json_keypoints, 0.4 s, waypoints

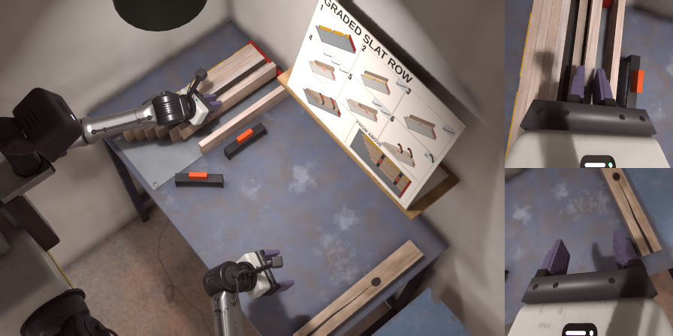R 488 -259 147, 76 -19 -62, -24 -97 0, 72. L 652 238 103, 77 0 -64, 1 -100 1, 16. Camera 171 -643 1800, 24 35 -91, 79 -61 -3
{"right": {"points": [396.9, -235.6, 220.5, 499.7, -214.2, 146.4, 477.1, -303.8, 146.7]}, "left": {"points": [559.9, 237.6, 179.6, 652.2, 219.4, 102.9, 651.9, 255.8, 102.5]}}

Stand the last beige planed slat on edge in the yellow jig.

{"right": {"points": [397.1, -235.6, 220.6, 500.0, -214.1, 146.5, 477.4, -303.8, 146.8]}, "left": {"points": [559.5, 251.0, 158.7, 651.9, 237.5, 82.1, 651.6, 264.9, 81.9]}}
